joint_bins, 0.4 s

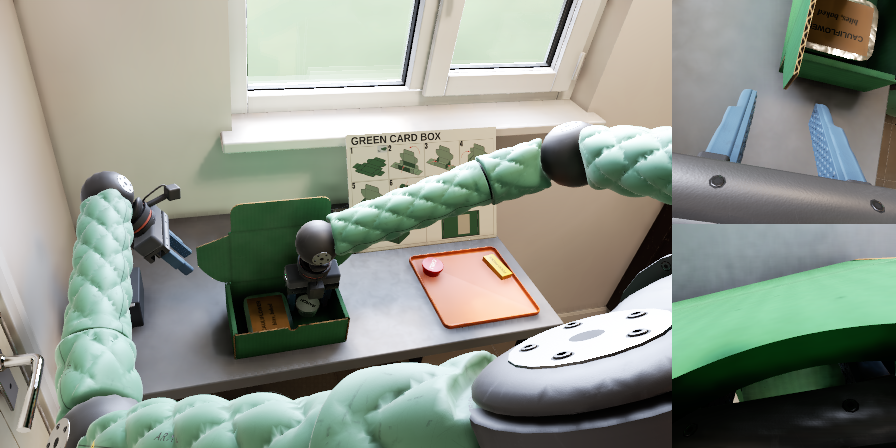R joints 64 21 -102 81 56 -65 88, 779 -4 29, 16 -5 -99, -27 -96 0, 64. L joints 41 26 -34 65 75 -92 -88, 887 229 159, -17 -55 -82, -96 27 2, 44. Torso joints 926. Base. Camera 60 447 926, 64 -45 -62, -51 -85 9

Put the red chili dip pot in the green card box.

140 135 130 151 134 115 136 149 128 128 128 129 128 128 128 101 127 128 128 128
